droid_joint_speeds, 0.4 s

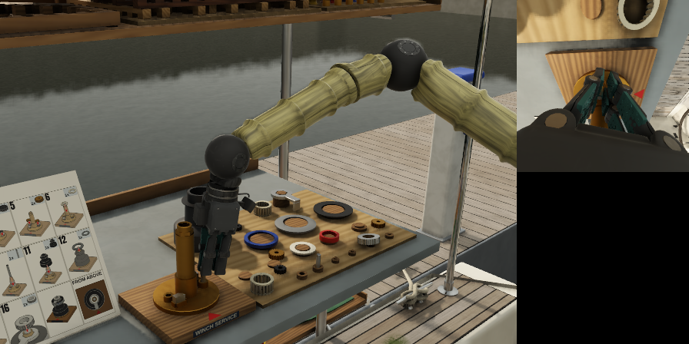R joints 118 14 62 90 -63 -63 17, 777 115 80, 9 12 -99, -74 67 1, 9. Torso joints 550. Camera 210 1055 684, 42 -84 -34, -89 -45 1

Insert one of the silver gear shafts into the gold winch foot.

[-0.01, -0.01, -0.01, 0.00, -0.01, 0.02, 0.00, 0.94, 0.000]
